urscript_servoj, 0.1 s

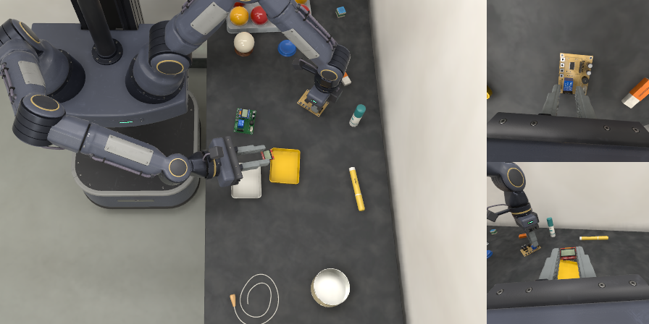R joints -34 76 31 65 49 29 74, 351 434 938, -25 93 -26, 97 26 -1, 27. L joints 91 14 17 100 -12 48 -14, 147 607 816, 0 0 -100, -81 59 0, 25. Torso joints 417. Camera 833 345 2182, -35 3 -94, 1 100 3
servoj([-0.5919, 1.3238, 0.5486, 1.1305, 0.8495, 0.5047, 1.2981]) # right
rq_move(193) # right
servoj([1.5828, 0.2420, 0.2967, 1.7392, -0.2129, 0.8414, -0.2468]) # left
rq_move(198) # left
set_torso([0.417])

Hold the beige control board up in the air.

rq_move(226) # right
servoj([1.5788, 0.2547, 0.2931, 1.7428, -0.2189, 0.8261, -0.2423]) # left
